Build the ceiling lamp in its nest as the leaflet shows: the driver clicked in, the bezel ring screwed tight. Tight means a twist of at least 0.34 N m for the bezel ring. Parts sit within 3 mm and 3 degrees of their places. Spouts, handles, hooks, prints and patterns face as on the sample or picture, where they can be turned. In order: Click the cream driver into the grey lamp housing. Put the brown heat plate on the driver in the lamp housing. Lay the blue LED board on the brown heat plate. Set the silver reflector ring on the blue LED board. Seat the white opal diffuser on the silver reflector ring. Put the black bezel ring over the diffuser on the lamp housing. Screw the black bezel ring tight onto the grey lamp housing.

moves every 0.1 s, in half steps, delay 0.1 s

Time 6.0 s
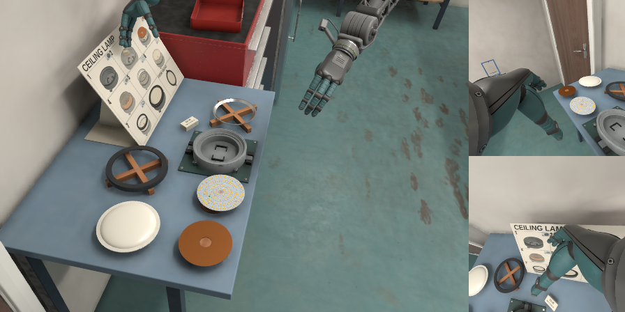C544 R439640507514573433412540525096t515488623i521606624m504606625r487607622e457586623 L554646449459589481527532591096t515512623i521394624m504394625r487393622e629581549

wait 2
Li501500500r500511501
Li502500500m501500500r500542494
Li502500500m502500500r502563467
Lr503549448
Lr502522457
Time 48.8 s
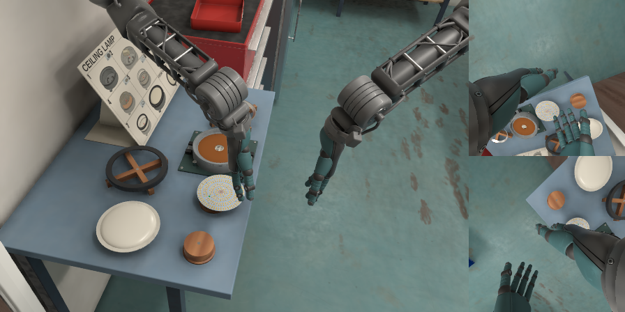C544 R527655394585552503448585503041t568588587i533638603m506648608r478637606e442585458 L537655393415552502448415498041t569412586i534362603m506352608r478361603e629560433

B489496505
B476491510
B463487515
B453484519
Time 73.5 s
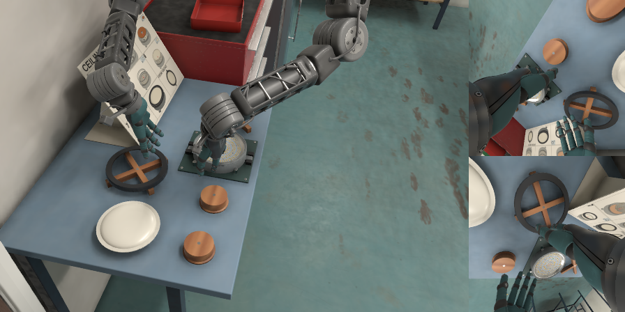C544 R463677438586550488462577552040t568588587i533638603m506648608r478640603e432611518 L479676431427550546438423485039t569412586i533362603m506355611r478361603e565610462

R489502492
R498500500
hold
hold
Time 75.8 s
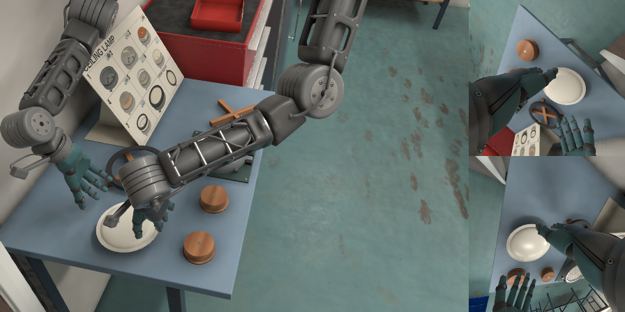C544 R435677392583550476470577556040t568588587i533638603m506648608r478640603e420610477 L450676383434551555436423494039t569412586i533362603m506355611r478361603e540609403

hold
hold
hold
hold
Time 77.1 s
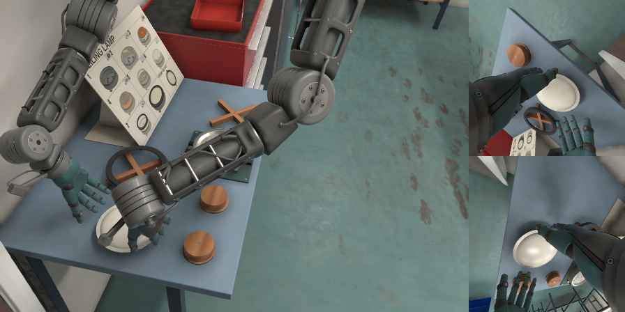C544 R436686390583550476470577557040t568588587i533638603m506648608r478640603e423608470 L450686382434550556436423494039t569412586i533362603m506355611r478361603e535609402

R514522492 L488524508
R514516492 L486518508
R514510492 L486508508
R511502496 L489500504m500495494
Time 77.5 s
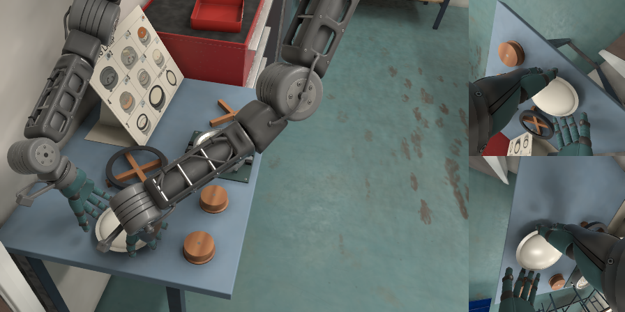C544 R438691389583550475470577557041t568588587i533638602m506648607r478640603e425607466 L447691384434551556436423494040t569412586i533362603m505354610r478361603e530607403

R509486498 L493486505m500495494
R506468499i500499501 L495468505
R504448499m500498502 L497448504
R506436503i500498502 L501436506
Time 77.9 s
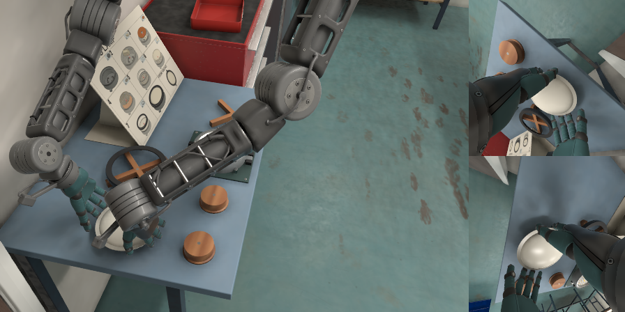C544 R439687389582551476469576557042t568588587i533639601m506649606r478640603e424609470 L446686384435551556435424495042t569412586i533361602m505349606r478361603e533609403

R520442526m500498503e476518554 L519442528m501500498
R541458554e471524576 L540460556m501499497
R559480578500500498500m500497503e485528589 L554480579i500501500m501498496e590532531
R566492584 L561492585m500497494
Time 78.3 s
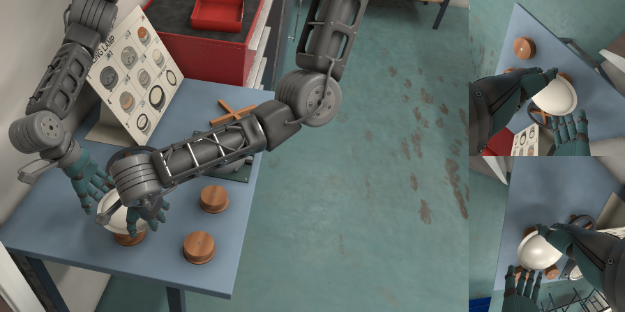C544 R445676396582551476469576557041t568588587i533638603m506650607r478640603e419614484 L452676392435552555435424495042t569412586i533361602m506349606r478361603e548615407

R566498584i500499501m500496503 L563498587m500497494
R563500587 L563500587i500501501m499502499
R561500587i500500499 L563500587m499504505
R562500583i500501499m500499501 L563500585i500501502m500504506
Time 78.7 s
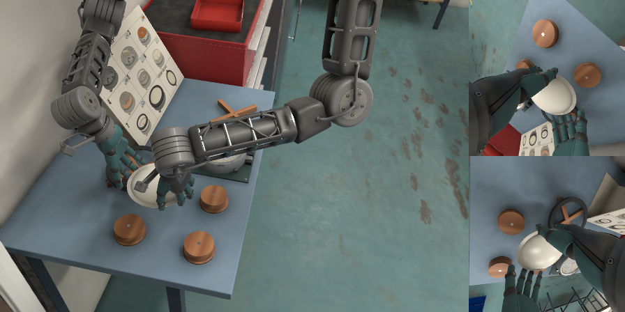C544 R459676415582551476469576557039t568588587i533637603m506647609r478640603e422618503 L465676410434551556436424495043t569412586i533361601m506348602r478361603e566619416

R564500583 L563500585m500503505
R561500585m500500501 L561500585502500500500i499502502e574494538
R562500583m500500501 L561500587e573488536
R562500583m500499501 L559500584m500502502e570486538
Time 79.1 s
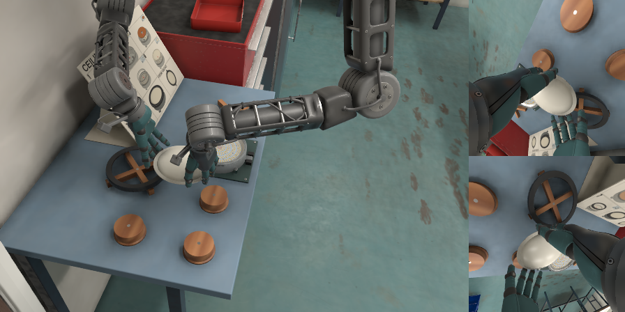C544 R473676433583551476469576557041t568588587i533638602m506649608r478640603e425619520 L479676429434551556436424494041t569412586i533362602m506351607r478361603e583618425

R562500583498502498500 L561500585e568482539
R562500583m500497502 L559500584e566478539
R561500579 L558500580m500502502e560474536
R554504571500500500500 L552504571e553474530
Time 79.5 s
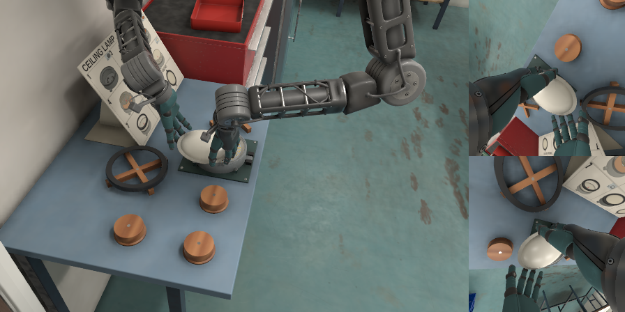C544 R486676451583550476470577557041t568588587i533638602m506648607r478640603e428616535 L493676447435551556436424494041t569412586i533362603m506351607r478361603e597613433

R538514548e519492538 L535514549m500502502e534484523
R520524524m500498502 L518522526m500502502e514494513
R507518507 L504518509i500500501e503498505
hold
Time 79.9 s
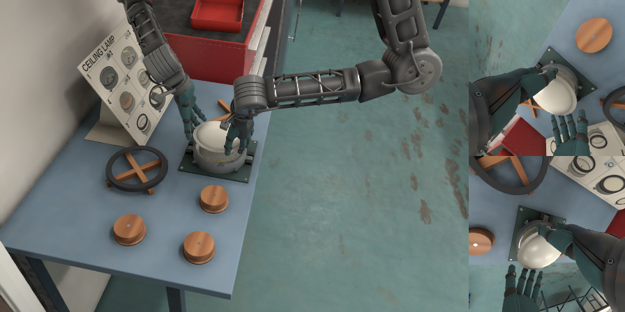C544 R493679461583551476469576557041t568588587i533638602m506648607r478640603e431614540 L500679457435551556436424494040t569412586i533362603m506352608r478361603e601611436

hold
L500500500500498500500i500501501m500502502
Li499502501
hold
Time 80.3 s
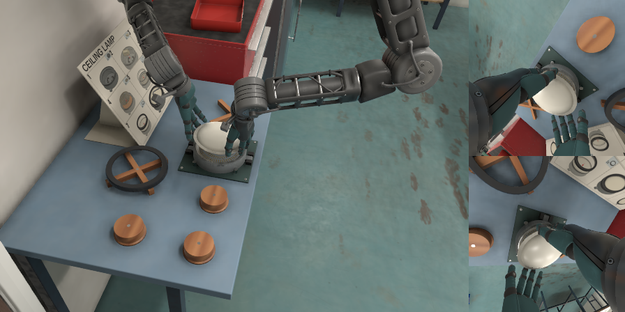C544 R493679461583551476469576557041t568588587i533638602m506648607r478640603e431614540 L500679457434551556436424494041t569412586i533362602m506352608r478361603e602610437

Ri500499501m500497503 Li499501500
Li500500499
L498500502502500502500i500500498m500499499
R502502498 L502498498506500509500i500499497
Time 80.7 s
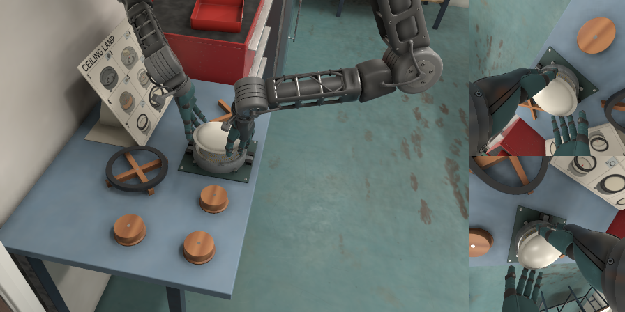C544 R493679461583551476469576557041t568588587i533638602m505649607r478640603e431614540 L500679457434551556436424494039t569412586i533363604m506353609r478361603e602610437

R502506500498500498500m501497504 L509498496510500520500i500499496
R502508500497500495500i499499501m501496504 L518498493515500527500i500498495
R500510502 L522500492517500530500i500499495
R495510503499500496500 L518500489515500529500i500499499
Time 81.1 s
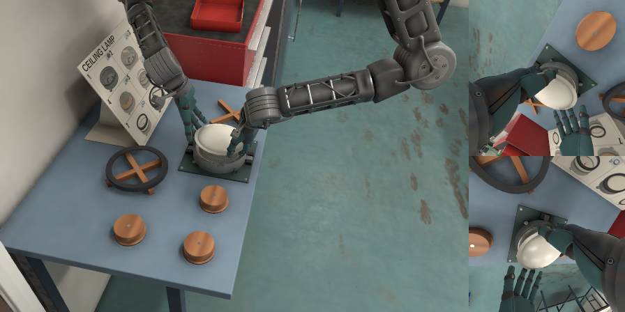C544 R493681461583550476470577556039t568588587i533637603m506647609r478640603e431614541 L503678456427533560450415486042t569412586i533361599m506350606r478361603e608605434

R495508503i500501499 L516502489512500525500i500501503
R493504505 L510502492507498516500m500503503
R491502506m499500501 Li501501503m501502502
R493502505m500501499
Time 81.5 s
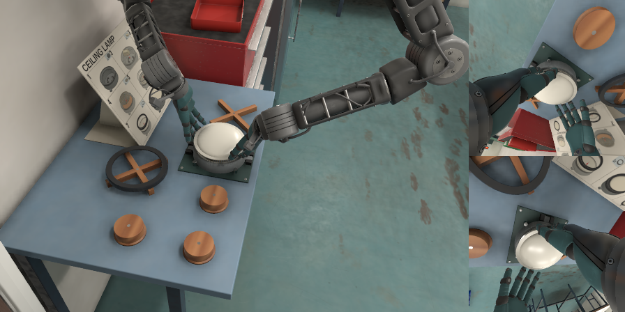C544 R492682462584548476471578556039t568588587i533638602m506646610r478640603e430614541 L505678454424521561460410481040t569412586i533362602m505352608r478361603e611603433

Lm500499499
hold
Rm500501498 Li501499499
Rm500502496 Li501499498
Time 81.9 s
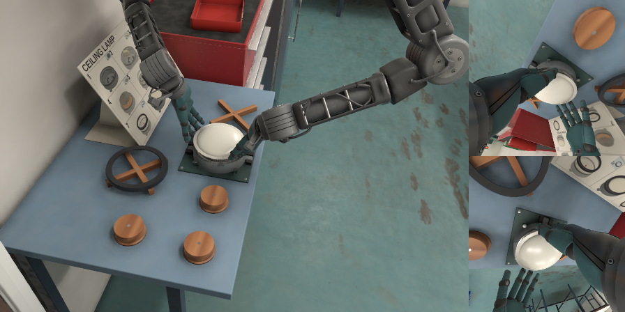C544 R491682463584549476471578556039t568588587i533638602m506646611r478640603e429613542 L505678454424521561460410481040t569412586i533362603m505352608r478361603e611602433

R500498500m500503495 L502500502i501499498
Rm500503495 Li501498497
R500498502m500503494 Li501497496
Rm500503494 Li501497495
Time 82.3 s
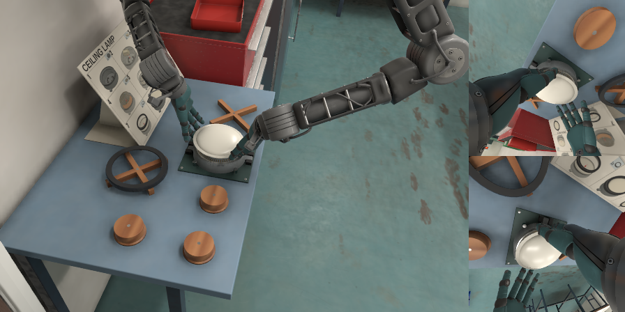C544 R491682463584548476471578556040t568588587i533638602m506647609r478640603e429613542 L505678454424521561460410481040t569412586i533363604m505352608r478361603e612602433

Li500498497
Rm500500501 Li500497496
Rm500499503 Li500498497
hold
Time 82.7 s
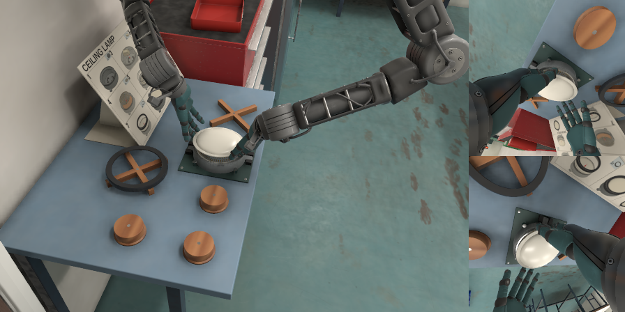C544 R491681463584548476472578556041t568588587i533639602m506649606r478640603e429613542 L505678454424521561461410481040t569412586i533363604m505352608r478361603e612602433

Li500498498
R500500502 L501502504
Li500499498
R502500502 Li500497497
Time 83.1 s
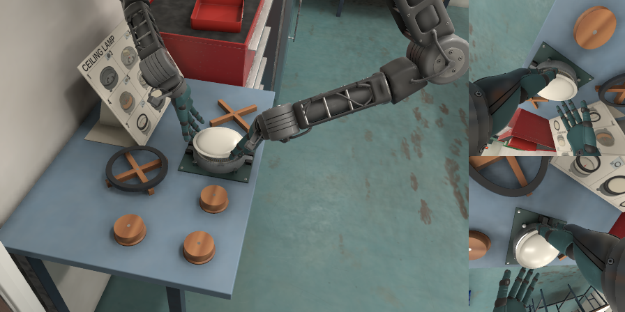C544 R491681463584548476472578556041t568588587i533639602m506648607r478640603e429613542 L506678454424521561461410481040t569412586i533363604m505352608r478361603e612602433

Li500497496m501499499
L500500500
hold
L500502500500500498500i500498497
R498502498 L496502501496500491500
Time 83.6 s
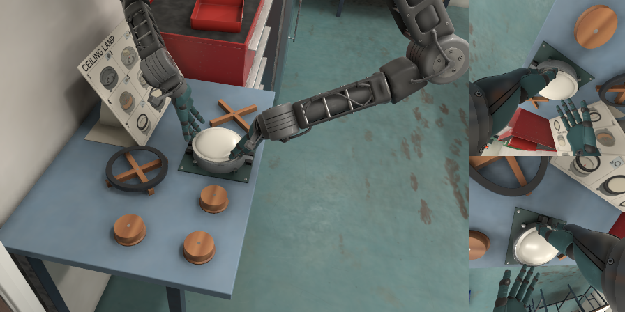C544 R491682463584548476472578556041t568588587i533639602m506648607r478640603e429613542 L506678455424521561460410481040t569412586i533363604m506352608r478361603e611602433

L491504502491500484500i500497496
R498502498502500502500 L489506502489500482500i500497497m500498498
L489506502490500480500i501498497
R502502498 L492508500490500480500i501496495m500497497
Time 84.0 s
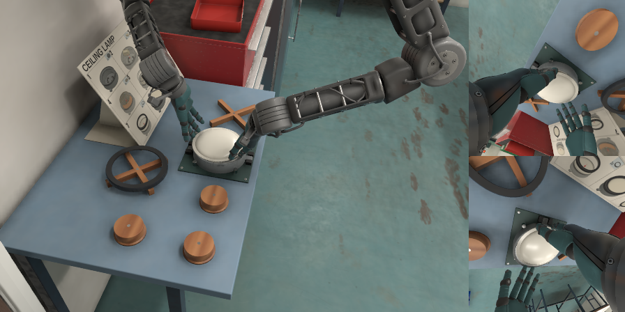C544 R491682463584549476471577556041t568588587i533638602m505648607r478640603e429613542 L504679455426531560452414485039t569412586i532363604m506353609r478361603e609604434

R502498498500500502500 L493506503490500480500
R500490498 L493498505488502479500i502494493m501496496
R502482498502502502500 L484488507491502484500i501498497
R509478496 L468480516496500491500i500499499m500501501
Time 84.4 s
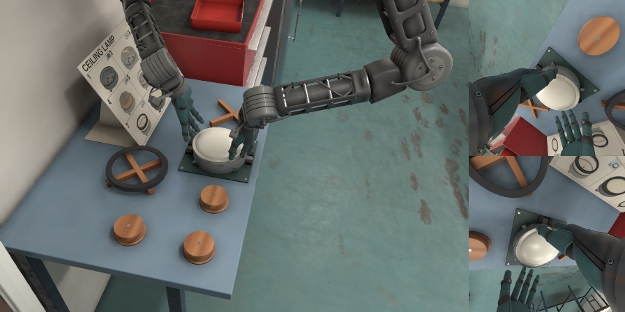C544 R491681462583550476470577556041t568588587i533638602m505648607r478640603e429613542 L503680456432547557439421492041t569412586i533362603m506351607r478361603e604608436

R522478490500500500500 L457480522i500500499
R536488480 L452488526i500498498
R539500479 L457500522
R527510485 L473510515
